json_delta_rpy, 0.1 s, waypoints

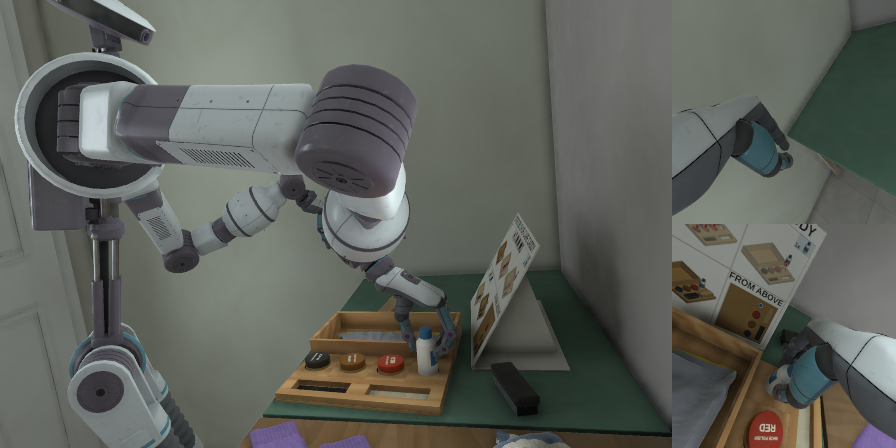R 528 -298 75, 0 0 -100, 66 -75 0, 31, tips 22 32 153, 29 82 154, 6 84 155. L 610 392 181, 0 0 -100, -95 -31 0, 0, tips 22 -44 153, 25 -72 155, 8 -54 93. Base. Camera 72 -1059 475, 36 92 -15, 92 -38 -13

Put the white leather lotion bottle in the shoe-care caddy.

{"right": {"position": {"x": -0.1, "y": 0.0, "z": -7.2}, "rotation": {"roll": -0.1, "pitch": 0.1, "yaw": 0.0}, "grip": 0.13, "thumb": {"thumb_x": 1.0, "thumb_y": 14.3, "thumb_z": -3.1}, "index": {"index_x": -0.4, "index_y": -9.6, "index_z": -2.3}, "middle": {"middle_x": 0.4, "middle_y": -5.9, "middle_z": -1.9}}, "left": {"position": {"x": -0.3, "y": 0.0, "z": 0.2}, "rotation": {"roll": -0.5, "pitch": -0.3, "yaw": 0.1}, "thumb": {"thumb_x": 0.1, "thumb_y": 0.4, "thumb_z": 0.8}, "index": {"index_x": 0.0, "index_y": -0.2, "index_z": 0.1}, "middle": {"middle_x": 0.0, "middle_y": 0.0, "middle_z": 0.1}}, "base": {"forward": -0.2, "left": 0.1, "turn_left": 0.1}}
